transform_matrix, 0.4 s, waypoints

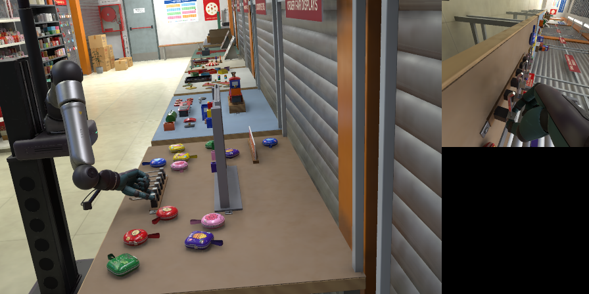R 438 -367 46, 84 0 -55, 0 100 0, 4, tips 15 33 125, 15 61 126, 6 44 74, -10 40 66, -21 39 59. Base. Camera 702 -1714 617, -1 95 -30, 100 -1 -9
matrix: -0.546 -0.001 0.838 0.438 -0.003 1.000 -0.001 -0.367 -0.838 -0.003 -0.546 0.046; gripper: 0.004; thumb: 0.015 0.033 0.125; index: 0.015 0.061 0.126; middle: 0.006 0.044 0.074; ring: -0.010 0.040 0.066; little: -0.021 0.039 0.059
base: 0.000 0.000 0.000

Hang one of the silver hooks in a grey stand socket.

matrix: -0.546 -0.001 0.838 0.457 -0.003 1.000 -0.001 -0.366 -0.838 -0.003 -0.546 0.093; gripper: 0.000; thumb: 0.016 0.048 0.120; index: 0.018 0.047 0.121; middle: 0.006 0.044 0.069; ring: -0.010 0.040 0.061; little: -0.020 0.040 0.055
base: 0.001 0.000 0.000
